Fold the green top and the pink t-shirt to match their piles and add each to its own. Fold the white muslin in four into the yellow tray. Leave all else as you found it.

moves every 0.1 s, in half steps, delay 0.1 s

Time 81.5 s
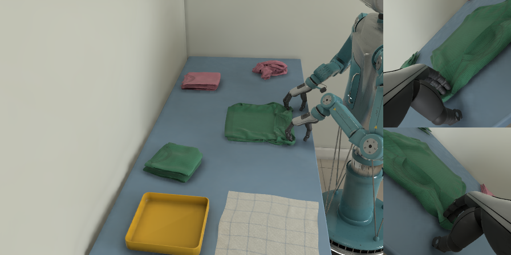C531 R617740677495600501402494517047t515516625i521578625m504578625e687704731 L605739609495600501598505483047t515485624i521422625m504422625e656706535

hold
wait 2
R505476507498500496500 L502478494498500496500
R507452511499500492500 L503452487499500492500e475492496
R497434510499500492500e464490507 L492434491499500492500e462492505
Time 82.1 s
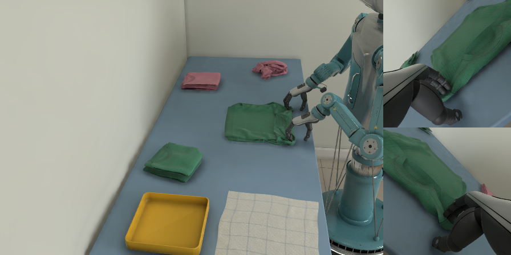C531 R618735678497600500402497517047t515516625i521578625m504578625e686703732 L606735607497600501598503483047t515485624i521422625m504422625e654705535

R482430506499500494500e450490501 L481432498e454496519
R468440508 L468440505500500497500
R461456507 L461456507
R473476504 L472476506
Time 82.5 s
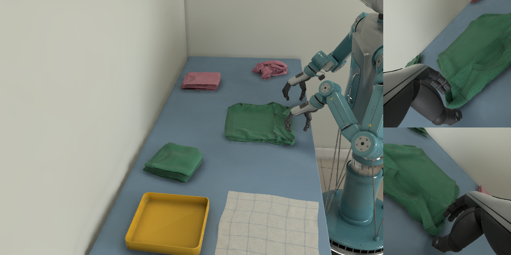C531 R614724679500600500402500517047t515516625i521578625m504578625e676701732 L601724608500600500598500483047t515485624i521422625m504422625e644704539

R489490501
L500498500
hold
hold
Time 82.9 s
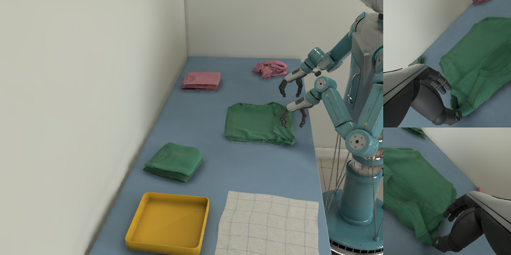C531 R612721679500600500402500517047t515516625i521578625m504578625e674701731 L599721608500600500598500483047t515485624i521422625m504422625e643704540

R492502494499498494500 L494502511498502493500
R484504485497496487500 L488504521496504489500
R473508476498494480500 L479508532495508483500
R469512472499490476500 L478514536495510478500
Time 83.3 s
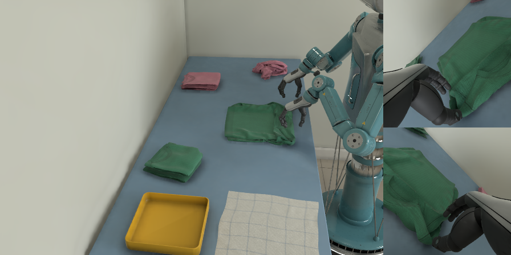C531 R609722677508600499401508515047t515516625i521578625m504578625e669702728 L597722612507600498598492480047t515485624i521422625m504422625e639704545

R471518472497488475500 L478518536494510475500
R474522474496490473500 L482522535493510474500
R481526479496490473500 L487526528494510472500
R485530483497490475500 L491530521494510475500
